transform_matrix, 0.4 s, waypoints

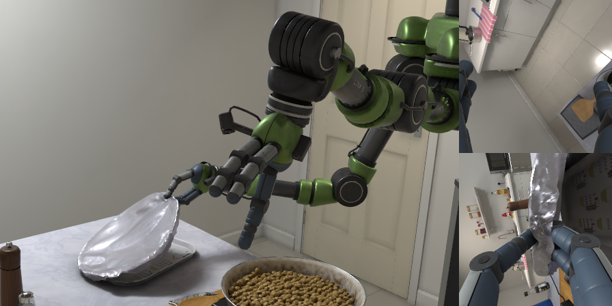R 750 -50 183, 73 60 -33, -26 -21 -94, 0, tips 0 -5 147, 12 4 147, -12 5 148. L 536 896 498, 39 60 -70, -17 -70 -70, 126, tips 0 75 145, 12 -74 147, -12 -74 147. Camera 521 1624 776, 4 -96 -26, -100 -5 4
right matrix: 0.636 -0.256 0.728 0.750 -0.771 -0.211 0.600 -0.050 0.000 -0.943 -0.332 0.183; gripper: 0.000; thumb: 0.000 -0.005 0.147; index: 0.012 0.004 0.147; middle: -0.012 0.005 0.148
left matrix: 0.907 -0.166 0.387 0.536 -0.385 -0.699 0.603 0.896 0.170 -0.696 -0.697 0.498; gripper: 0.126; thumb: 0.000 0.075 0.145; index: 0.012 -0.074 0.147; middle: -0.012 -0.074 0.147

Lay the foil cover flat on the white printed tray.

right matrix: 0.640 -0.369 0.674 0.714 -0.769 -0.305 0.562 -0.080 -0.001 -0.878 -0.479 0.107; thumb: 0.000 0.008 0.140; index: 0.012 -0.006 0.143; middle: -0.012 -0.007 0.143
left matrix: 0.907 -0.165 0.387 0.536 -0.384 -0.699 0.603 0.896 0.170 -0.696 -0.698 0.498
